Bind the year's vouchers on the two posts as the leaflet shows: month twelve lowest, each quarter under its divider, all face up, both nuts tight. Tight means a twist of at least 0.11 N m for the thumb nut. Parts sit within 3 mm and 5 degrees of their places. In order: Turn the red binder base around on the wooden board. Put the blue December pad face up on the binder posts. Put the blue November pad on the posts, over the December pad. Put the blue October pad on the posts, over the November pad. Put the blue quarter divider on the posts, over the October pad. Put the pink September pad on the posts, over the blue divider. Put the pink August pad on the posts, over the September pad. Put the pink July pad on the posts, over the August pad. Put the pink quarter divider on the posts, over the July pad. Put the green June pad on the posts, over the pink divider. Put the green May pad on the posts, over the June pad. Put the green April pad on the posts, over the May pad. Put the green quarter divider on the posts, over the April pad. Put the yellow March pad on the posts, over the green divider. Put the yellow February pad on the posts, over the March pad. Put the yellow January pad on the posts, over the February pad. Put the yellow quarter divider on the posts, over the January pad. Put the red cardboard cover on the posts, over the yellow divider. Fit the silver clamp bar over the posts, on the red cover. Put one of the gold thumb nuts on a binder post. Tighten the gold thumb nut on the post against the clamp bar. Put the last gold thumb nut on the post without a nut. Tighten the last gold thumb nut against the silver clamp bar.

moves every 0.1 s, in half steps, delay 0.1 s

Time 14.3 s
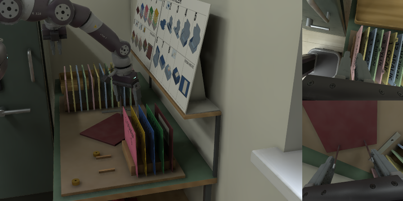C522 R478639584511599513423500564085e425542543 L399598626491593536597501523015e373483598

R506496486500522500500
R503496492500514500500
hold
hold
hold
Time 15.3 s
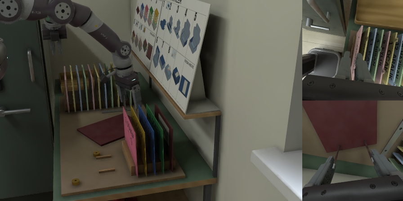C522 R480639580514598510441500580085e425542542 L399598626491593536597501523015e373483598

R504496483500534500500
R502496482499534499500
R501496480499532499500
R503496479500530500500
R503496479500530500500
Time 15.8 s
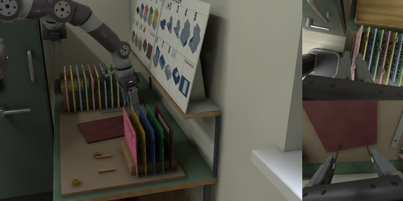C522 R481639575517598506468500595085e425540541 L399598626491593536597501523015e373483598

R500496479499532499500
R497496479500532500500
R496496477500532500500
R495496480499528501500
R497496484499520501500
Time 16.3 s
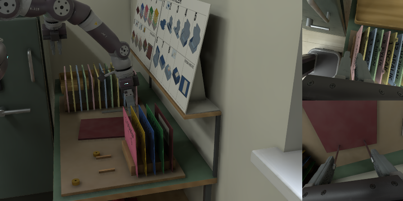C522 R481639570518598501496499600085e425538540 L399598626491593536597501523015e373483598

R498496489499514501500
hold
R497496497499504499500
hold
hold
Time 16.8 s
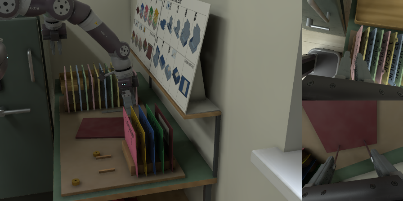C522 R481639568517598500502500600085e425538540 L399598626491593536597501523015e373483598

R499496496499506499500
R498496491499510499500
R497496484499518499500
R496496477497526500500
R497496473499530501500
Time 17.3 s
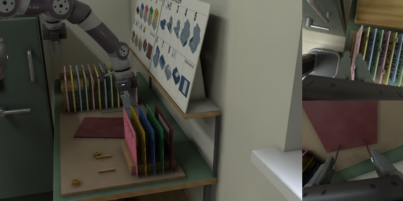C522 R480639565518598497518500598085e425537539 L399598626491593536597501523015e373483598

R496496471499530501500
R494496470499530501500
R494496470499530501500
R494496470499530501500
R496494469499530501500
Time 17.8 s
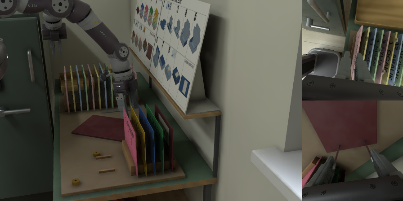C522 R480639557516598493545499589085e426536536 L399598626491593536597501523015e373483598

R496494469499530501500
R496496474499528501500
R495496480499520501500
R496496487500512500500
hold
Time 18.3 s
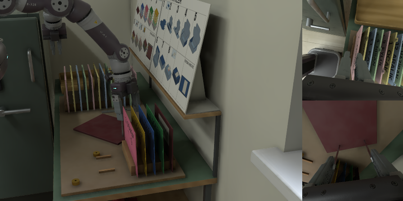C522 R479639552514598490560499580085e426535534 L399598626491593536597501523015e373483598

hold
R499496499497502500500
hold
hold
R499496496500506500500
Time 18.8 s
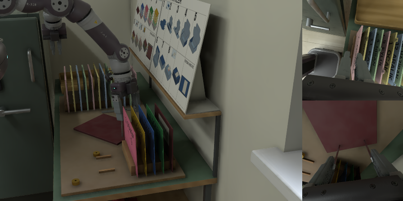C522 R479639552514598489561500579085e426535534 L399598626491593536597501523015e373483598

R499496490500510500500
R499496484500518500500
R497494479499524501500
R497494479499528501500
R497496479500528500500
